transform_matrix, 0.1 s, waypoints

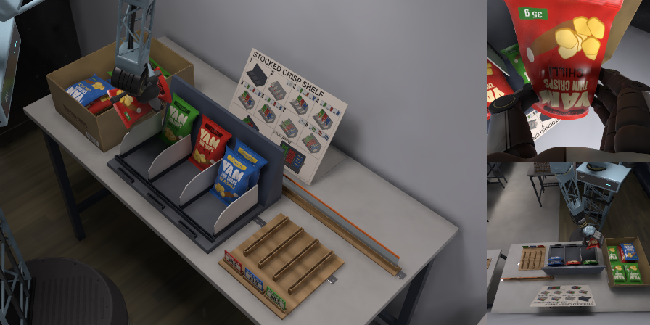R 502 271 257, 15 70 -70, -38 69 61, 76, tips 0 -53 175, 30 47 178, 0 47 178, -30 46 178. Base. Camera 553 -1256 1472, 11 69 -72, 99 -16 0
matrix: -0.911 -0.384 0.148 0.502 -0.179 0.694 0.697 0.271 -0.371 0.609 -0.701 0.257; gripper: 0.076; thumb: 0.000 -0.053 0.175; index: 0.030 0.047 0.178; middle: 0.000 0.047 0.178; ring: -0.030 0.046 0.178
base: 0.000 0.000 0.000

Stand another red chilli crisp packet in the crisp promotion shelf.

matrix: -0.706 -0.554 0.440 0.548 -0.100 0.694 0.713 0.203 -0.701 0.460 -0.546 0.247; gripper: 0.073; thumb: 0.000 -0.051 0.175; index: 0.030 0.046 0.178; middle: 0.000 0.046 0.178; ring: -0.030 0.045 0.178
base: -0.001 0.000 0.000
